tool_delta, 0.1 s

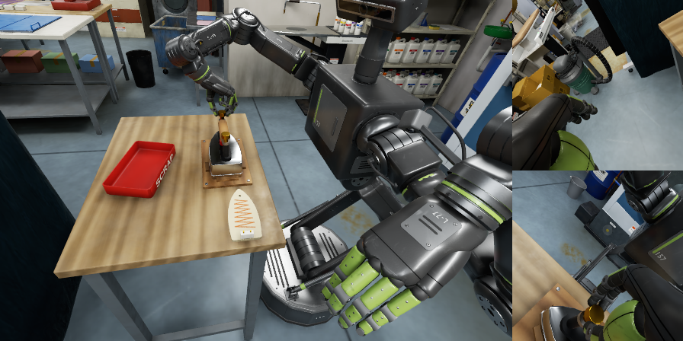R -89 394 746, 0 100 0, 93 0 36, 18, tips 15 31 124, 24 64 125, 6 64 125, -10 42 57, -22 41 51. L 163 307 154, -1 100 0, 89 1 45, 96, tips 15 12 123, 21 -106 124, 4 -106 125, -13 -107 122, -28 -104 102. Base. Camera 1406, 4 65 76, 100 -6 0

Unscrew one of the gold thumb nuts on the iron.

R499500500500501442485t500515496i499493498m500492497r499501499l500500500 L499500501500500500500
